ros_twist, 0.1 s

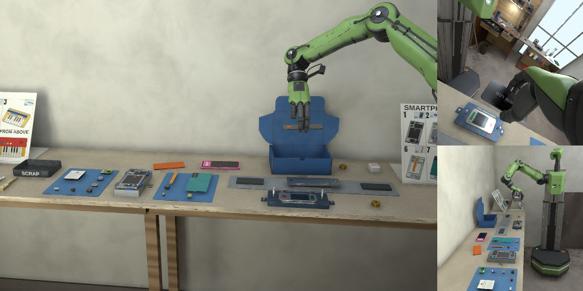R 471 -378 270, -4 2 -100, -9 100 3, 54, tips 15 13 125, 24 81 126, 6 82 125, -10 42 58. Base. Camera 446 979 675, 20 -92 -34, -98 -21 0

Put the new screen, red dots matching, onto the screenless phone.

twist: {linear: {x: -0.003, y: -0.005, z: -0.102}, angular: {x: 0.00, y: 0.00, z: 0.00}}
gripper: {position: 0.039}
thumb: {thumb_x: 0.000, thumb_y: 0.000, thumb_z: 0.000}
index: {index_x: 0.000, index_y: 0.000, index_z: 0.000}
middle: {middle_x: 0.000, middle_y: 0.000, middle_z: 0.000}
ring: {ring_x: 0.000, ring_y: 0.000, ring_z: 0.000}
cmd_vel: {linear: {x: 0.000, y: 0.000}, angular: {z: 0.00}}
